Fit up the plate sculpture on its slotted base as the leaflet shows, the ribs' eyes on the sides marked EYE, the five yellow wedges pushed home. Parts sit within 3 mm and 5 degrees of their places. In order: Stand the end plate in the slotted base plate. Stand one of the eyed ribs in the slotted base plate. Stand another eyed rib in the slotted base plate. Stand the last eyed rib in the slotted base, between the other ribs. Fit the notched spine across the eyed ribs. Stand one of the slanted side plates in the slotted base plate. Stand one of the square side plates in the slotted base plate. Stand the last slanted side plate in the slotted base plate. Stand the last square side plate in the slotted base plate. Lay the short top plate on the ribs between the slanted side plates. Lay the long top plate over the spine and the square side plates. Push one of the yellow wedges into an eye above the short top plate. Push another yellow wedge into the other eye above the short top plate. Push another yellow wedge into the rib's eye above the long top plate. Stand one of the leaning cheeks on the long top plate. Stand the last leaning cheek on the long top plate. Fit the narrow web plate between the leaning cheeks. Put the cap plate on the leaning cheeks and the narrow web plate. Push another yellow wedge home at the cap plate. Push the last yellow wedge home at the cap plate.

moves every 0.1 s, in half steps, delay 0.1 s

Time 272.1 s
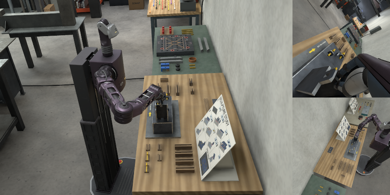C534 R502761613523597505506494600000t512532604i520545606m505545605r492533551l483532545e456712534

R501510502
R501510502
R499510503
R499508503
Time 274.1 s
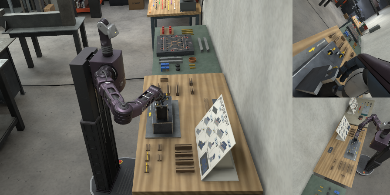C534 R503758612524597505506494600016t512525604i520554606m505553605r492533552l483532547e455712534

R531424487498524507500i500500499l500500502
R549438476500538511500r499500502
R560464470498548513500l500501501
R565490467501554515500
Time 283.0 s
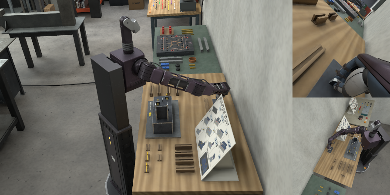C534 R605807678500600501508499600000t513531604i520543605m505543605r492534548l482534544e556737619

Ri495481488r500501499l502498502
hold
hold
hold
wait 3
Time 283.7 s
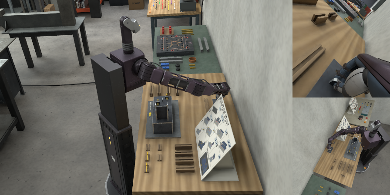C534 R605807678500600501508499600000t513531604i520544604m505543605r492535548l483532545e556737619

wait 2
R496494500
R496488500
R496470500
R492452502500504500500
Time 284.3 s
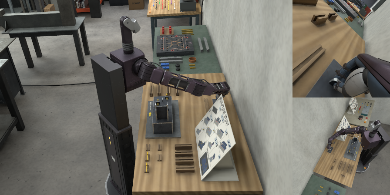C534 R604805678500600500508500600000t513531604i520544605m505543605r492535548l483532545e557735617

R479428505500508500500
R466408509500514500500e515434438
R452396513501518498500e514422437
R441390516503524499500e507420440
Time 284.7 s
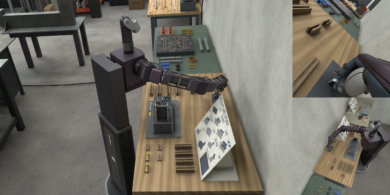C534 R598786680501600501518499598000t513531604i520543604m505543605r492535548l483532545e560724606

R434390517502526501500e502428451
R429390518502528501500e499434461
R426394519502530501500e498448474
R424398523502532501500e499458486
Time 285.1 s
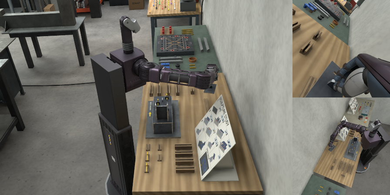C534 R584765683501600502537498593000t513531604i520543604m505543605r492535548l483532545e560710598

R421400523502532501500e501462494
R419402524502534501500e503462511
R414408524502536501500e506458523
R414416524502536501500
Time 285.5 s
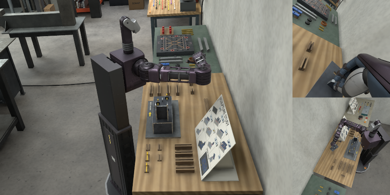C534 R571749687502600503555497583000t513531604i520543604m505543605r492535548l483532545e560703599

R420438522500534500500
R430460519500528500500e506456549
R455480512500518500500e502464535
Re500480513
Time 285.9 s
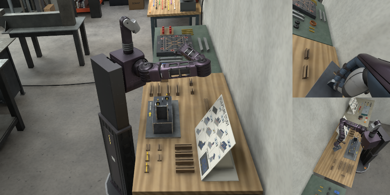C534 R558740691503600503570495571000t513531604i520543604m505543605r492535548l483532545e561695608

hold
hold
hold
hold
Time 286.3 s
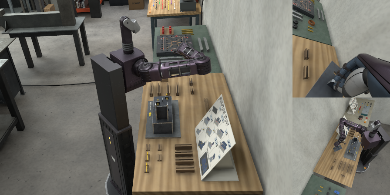C534 R558740690503600503571496571000t513531604i520543604m505543605r492535548l483532545e561695608

hold
R494498503
hold
hold
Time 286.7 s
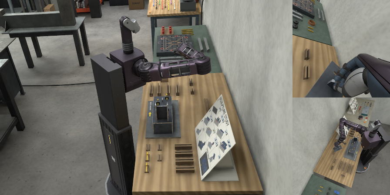C534 R557741691503600503571496571000t513531604i520543604m505543605r492535548l483532545e561695608

hold
hold
B498501494
B493504485
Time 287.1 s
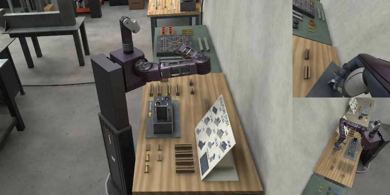C534 R558741690503600503571496570000t513531604i520543604m505543605r492535548l483532545e561695608

B488506474
B484509463
B481511453
B477513446
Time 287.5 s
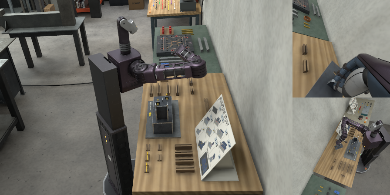C534 R553740675503600503579496561000t513531604i520543604m505543605r492535548l483532545e549695595

B474515439
B472517432
B470518427
B468519424
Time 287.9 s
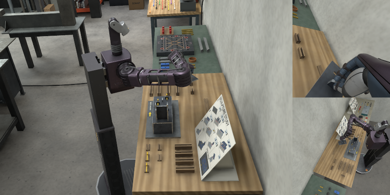C534 R545741655503600502589496545000t513531604i520543604m505543605r492535548l483532545e523695576

B468520423
R498496504 B468520422
B469519424
B470518428
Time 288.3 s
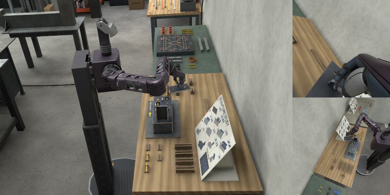C534 R526740630504600501598496520000t513531604i520543604m505543605r492535548l483532545e488695560

B472517433
B474516437
B477514444
B480511453
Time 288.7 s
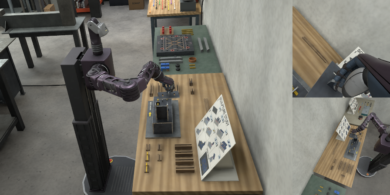C534 R511740616504600500600496503000t513531604i520543604m505543605r492535548l483532545e458695554

B484509464
B489506474
B493504483
hold
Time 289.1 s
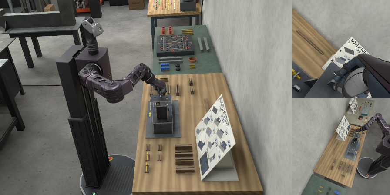C534 R502740611504600500600496494000t513531604i520543604m505543605r492535548l483532545e444695553

hold
R503498501 B500500500
R503504497
R504512494e494498496
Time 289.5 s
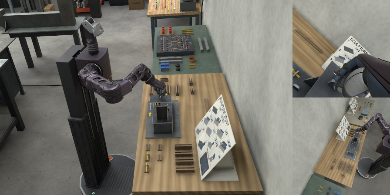C534 R503741610504600500600496494000t513531604i520543604m505543605r492535548l483532545e444695552

R502520495e494498496
R502522499e501498502
R499514503
hold
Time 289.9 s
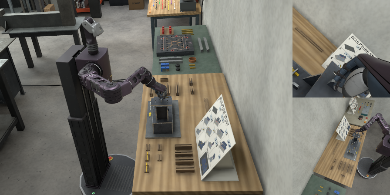C534 R504746609504600500600496494000t513531604i520543604m505543605r492535548l483532545e444695552

hold
hold
hold
R499496503
R500496500
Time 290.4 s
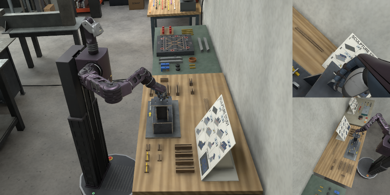C534 R504745609504600500600496494000t513531604i520543604m505543605r492535548l483532545e443695552

hold
hold
hold
hold
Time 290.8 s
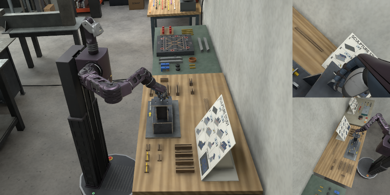C534 R504746609504600500600496494000t513531604i520543604m505543605r492535548l483532545e443695552

R498496505500496500500
R496496506500494500500
R496500506500494500500
R497504503
R497506503
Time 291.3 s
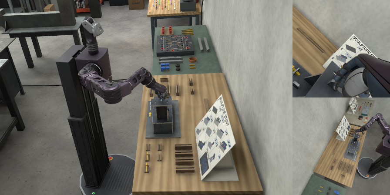C534 R504746609504600500600496498000t513531604i520543604m505543605r492535548l483532545e443696552

R499508503
R497508503
R497508503
R497508503
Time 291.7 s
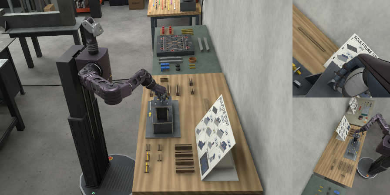C534 R503749609504600500600496498000t513531604i520543604m505543605r492535548l483532545e443697552

R499508503
R499508503
R497508503
R497508503
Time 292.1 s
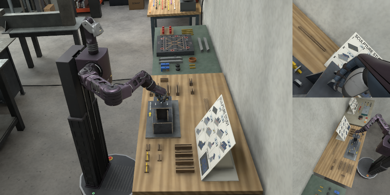C534 R503751609504600500600496498000t513531604i520543604m505543605r492535548l483532545e443698552

R497508503
R499508503
R499508503
R499508503
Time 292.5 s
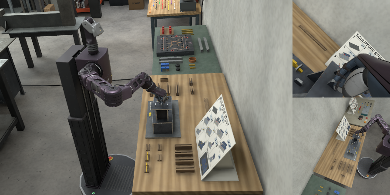C534 R504753609504600500600496498000t513531604i520543604m505543605r492535548l483532545e444700552

R497508503
hold
hold
hold
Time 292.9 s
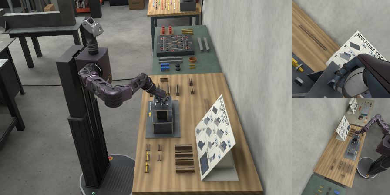C534 R503754609504600500600496498000t513531604i520543604m505543605r492535548l483532545e444700552

R499504503t504533482i496485492m498483489l500500501
Rt501512496i499495498m499494497l499500500
Rt500499500i500501500m500501500l501500500
Rt500497500i500503500m500503500l501500500
R496502501t500496500i500505500m500505500
R496496501t500495500i500508500m500509500r500498502l500500502
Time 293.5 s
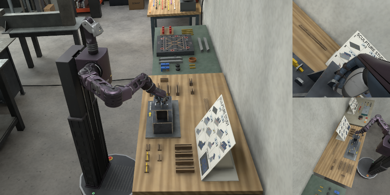C534 R503754609504600500600496498005t513528604i520546605m505546605r492535548l483532545e444701552

R497476503t500497500r500499505l500500503
R495456498t500499500i500504501m500504500l500500502e491472499
R487446475t500501500r500500503l500500501e463466481
R473450448r500500502l500500501
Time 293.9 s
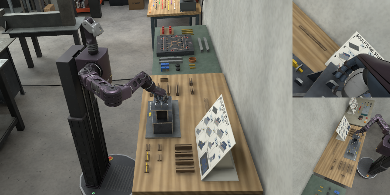C534 R502748607504600500600496498016t513525604i520553605m505553605r492534552l483532548e441696550

R460486425501502502500
R455524410r500500502l500500501
R457558411499502503500
R460576419499500503500
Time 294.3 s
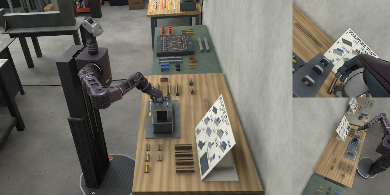C534 R494750590503600500600497497015t513525604i520553606m505553605r492534555l482532549e423700542

R463586426499502503500r500500501l500501501
R463590428499502503500
R465594432
R467596433e454520495
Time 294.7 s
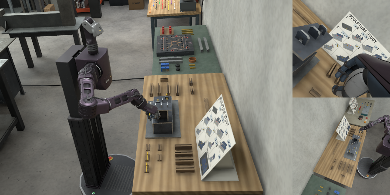C534 R488766577501600500600499496015t513525604i520553606m505553605r492534555l482533550e409708539

R469600437501502502500
R473600442
R476598451
R479590459498500501500
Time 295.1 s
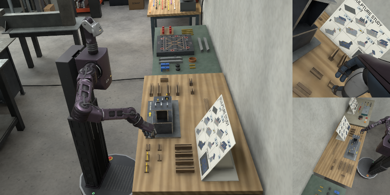C534 R481788563501600501600499495015t513525604i520553606m505553605r492534555l482533550e404712539

R484576474
R491560486
R496534495
hold
